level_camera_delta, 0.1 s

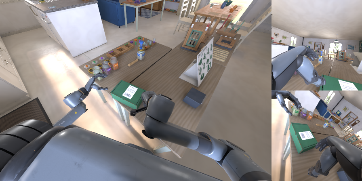R 56 456 232, 0 100 0, -6 0 100, 73, tips 17 2 123, 28 91 125, 6 91 125, -17 91 121. L -213 477 424, 79 47 40, 11 53 -84, 73, tips 16 -2 124, 28 -91 125, 6 -92 125, -17 -91 121. Base. Head 18 54. Camera 1483, 0 81 59, 100 0 0

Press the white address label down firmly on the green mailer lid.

R500500500500500500499t500501500i500500500m500500500r500500500 L500500500500500500499t499500500i500500500m500501500r500500500
